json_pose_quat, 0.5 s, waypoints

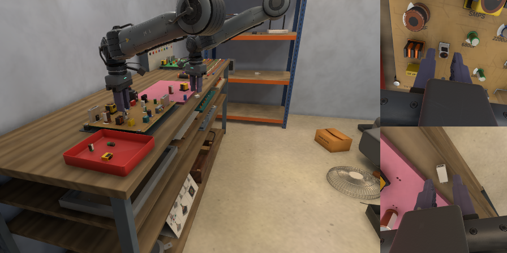R 221 -162 805, 0 0 -100, -96 26 0, 28. L 326 229 832, 0 0 -100, 18 -98 0, 25. Base. Camera -276 832 1127, 43 -80 -43, -89 -46 -3
{"right": {"position": [0.221, -0.162, 0.805], "rotation": [0.001, 0.607, -0.795, -0.001], "gripper": 0.028}, "left": {"position": [0.326, 0.229, 0.832], "rotation": [0.001, 0.996, 0.092, 0.000], "gripper": 0.025}, "base": [0.000, 0.000, 0.000]}

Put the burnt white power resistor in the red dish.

{"right": {"position": [0.219, -0.168, 0.774], "rotation": [0.001, 0.611, -0.792, -0.001], "gripper": 0.023}, "left": {"position": [0.326, 0.229, 0.804]}}
